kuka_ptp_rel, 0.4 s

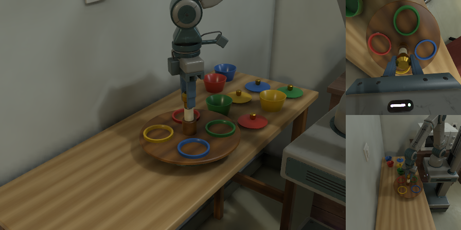R joints -34 19 11 110 -4 52 -15, 392 313 149, 0 0 -100, -88 47 0, 32. Torso joints 440. Camera -190 932 574, 63 -61 -48, -71 -70 -5

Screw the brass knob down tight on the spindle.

PTP_REL {A1 -7.01, A2 -0.17, A3 -8.48, A4 -0.03, A5 3.42, A6 -0.09, A7 45.08}
GRIP(0.0)
